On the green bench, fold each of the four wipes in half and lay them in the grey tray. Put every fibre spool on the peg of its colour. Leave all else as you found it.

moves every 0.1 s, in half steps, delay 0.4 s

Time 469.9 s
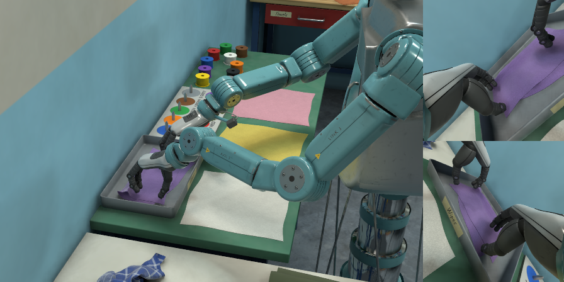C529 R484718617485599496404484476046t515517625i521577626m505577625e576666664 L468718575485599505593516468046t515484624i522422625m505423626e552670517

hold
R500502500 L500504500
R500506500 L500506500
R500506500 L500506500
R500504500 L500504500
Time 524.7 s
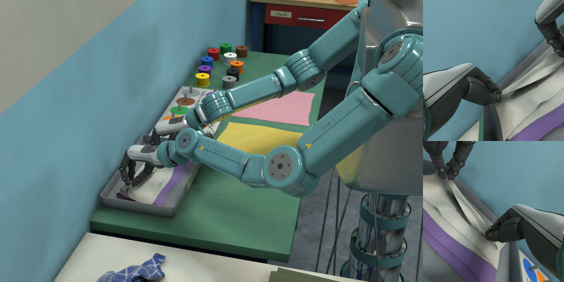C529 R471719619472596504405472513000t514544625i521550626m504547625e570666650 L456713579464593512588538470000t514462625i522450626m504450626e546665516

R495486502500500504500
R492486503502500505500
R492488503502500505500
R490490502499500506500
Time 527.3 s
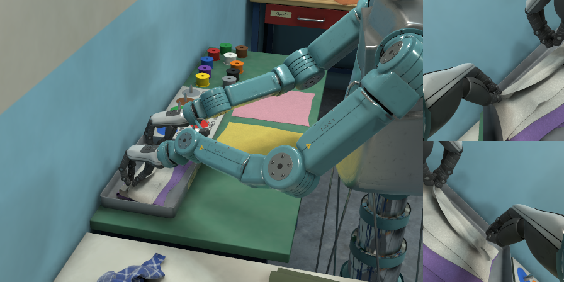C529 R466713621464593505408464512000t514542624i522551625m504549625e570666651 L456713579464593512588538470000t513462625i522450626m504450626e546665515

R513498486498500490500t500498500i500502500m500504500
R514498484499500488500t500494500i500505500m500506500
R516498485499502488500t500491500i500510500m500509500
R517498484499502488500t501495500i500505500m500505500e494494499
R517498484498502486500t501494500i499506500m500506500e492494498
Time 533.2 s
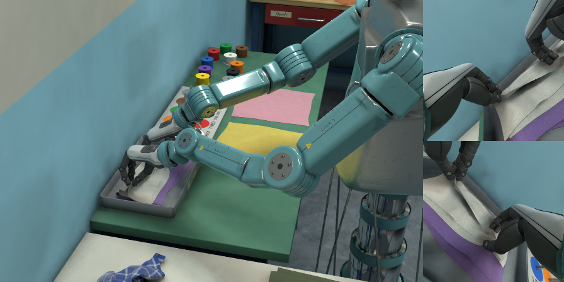C529 R471721614495600501401495515032t516525624i521572625m504573625e562659642 L456713579464593512588538470000t513462625i522450626m504450626e546665515

R492502503
R492502503t501510498i500495499m500498499
R493500501501500503500t501515497i500491499m500496499
R493500501500500504500t501516496i500491498m500495499
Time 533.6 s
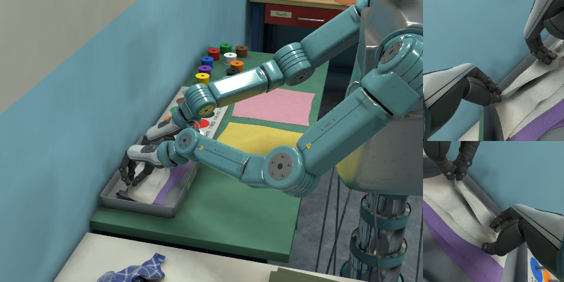C529 R470721614497600501401497515039t515519624i521574625m504573625e561658641 L456713579464593512588538470000t513462625i522450626m504450626e546665515

R495500502500500504500t501511498i500493499m500495500
R495500502500500504500t501507499i500495499m500496500
R495500502501500507500t500505499i500496499m500496499
R496500500502500510500t500505499i500495499m500496499
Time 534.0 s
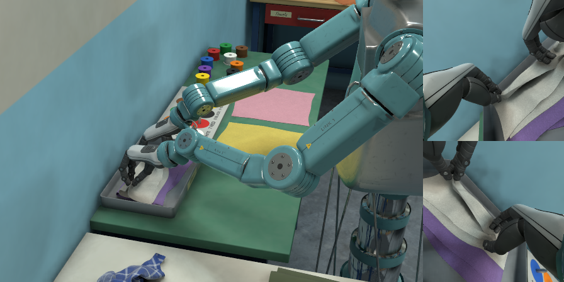C529 R469721615496600501401496515026t516529623i521569624m504570624e560657640 L456713579464593512588538470000t513462625i522450626m504450626e546665515

R496500500502500510500m500496500
R495500502501500512500t500504499i500496500
R495500502502500514500t500504499i500496500m500497500
R495502502502500514500t500505499i500496499m500497500
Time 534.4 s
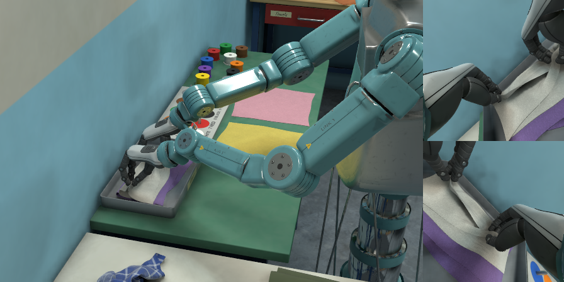C529 R467721615492600501401492515008t517540621i521561623m504564624e560657640 L456713579464593512588538470000t513462625i522450626m504450626e546665515

R495502502503500512500t500506499i500495499m500496500
R497502501502500510500
Rt500507498i499494499m501496499
R500500500t500508497i499493498m501496498
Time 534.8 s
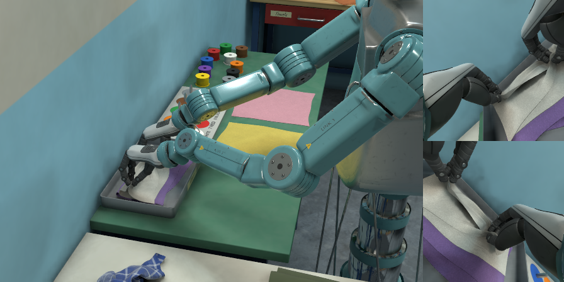C529 R466721615483599503403483515003t517542621i521558623m504561624e562660641 L456713579464593512588538470000t514462625i522450626m504450626e546665515

Rm500495498
Rt500509497
hold
hold
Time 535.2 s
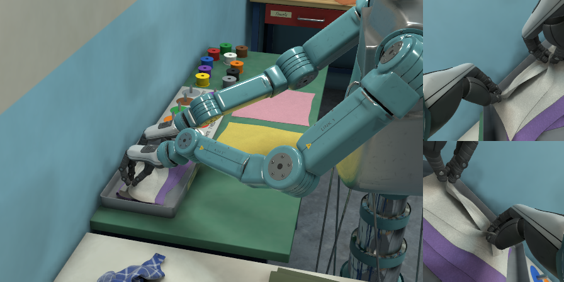C529 R465721615477597504404476515001t517542622i521558624m504559625e563661641 L456713579464593512588538470000t514462625i522450626m504450626e546665515

R500498500499500502500i500493498 Lt503480492i498514494m501508496
R499492502 L500498500t503479492
R499486502i500492497
R502480501501500503500t500510497m501495499 L501496498
R504478500 L501494498i494509496
R504478500499500502500t500510496 L500494500
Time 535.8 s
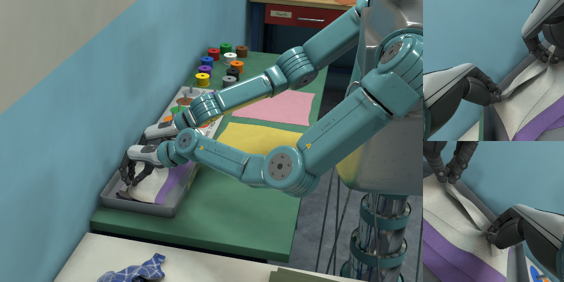C529 R465721615476597504404476515001t516542622i521557624m504558624e564661641 L456713579464593512588538470000t514462625i523451625m504451626e546665515

R504478502499500502500t500511496i499491497m500495498 L502492501499500497500
R505478503 L504488500i498512495
R508478502 L507486499500498496500
R511478501m500494498 L509486500500500496500
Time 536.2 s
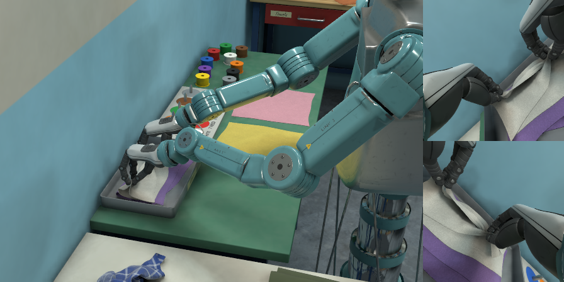C529 R465717616475597504404474515001t517542622i521557624m504558625e565662644 L456712579464593512588538470000t514461625i524453625m504450626e546665515

R510478502501500503500e506502520 L507484499498500495500
R509480504i500490497 L507484499
R508480502 L507484499499500497500
R508482502t500512495 L507488499500500496500
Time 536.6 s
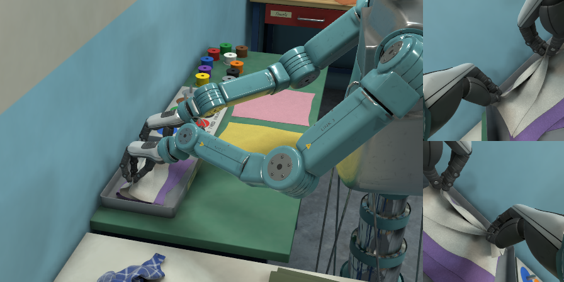C529 R466712616474596504405474515000t516542623i521557625m504558625e566663646 L457710579466593512589536470000t513461625i523453625m504450626e546664514

R506484501i499490496m501494497 L504490500
R504490502 L503492499499500497500
R502496501
R502498501
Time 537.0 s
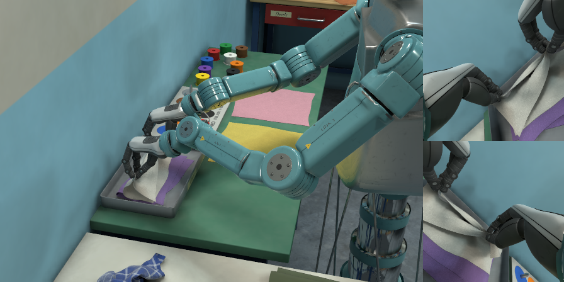C529 R468708616473596504405472515000t517541623i522557625m504557625e567663650 L459707579469594511589533470000t513461625i524453625m504450626e545664512

hold
L500500500
hold
R500498500 L500496500
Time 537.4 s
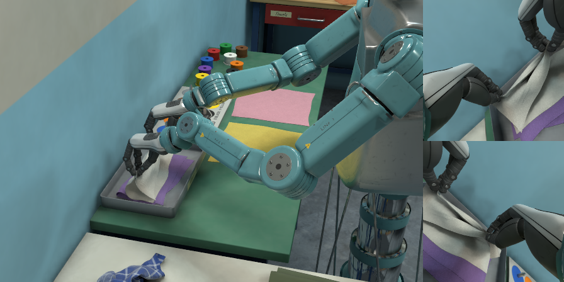C529 R469705616473596504405472514000t517541623i521557625m504557625e567664651 L460705579471595510590531470000t513461625i524453625m504450626e544663511

R502492501 L503492499
R502486501 L503486499498500499500
R503480499 L504480500
R504474500 L504474500
R507468499 L505470498499500497500
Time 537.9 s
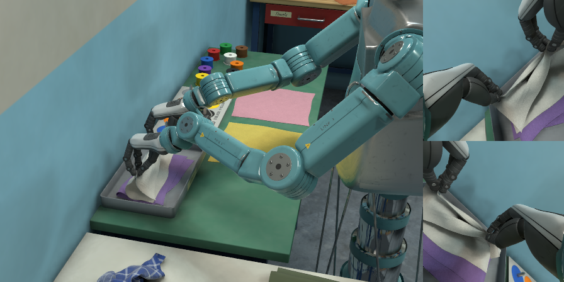C529 R470705616473596504405473515000t517541623i521557625m504557625e568664651 L460705579471595510590531470000t513461625i524453625m504450626e544663511

R507464499 L507464499
R507460499 L510458498499500497500
R510458498 L512458497e490486484
R516456494 L516456494499500497500
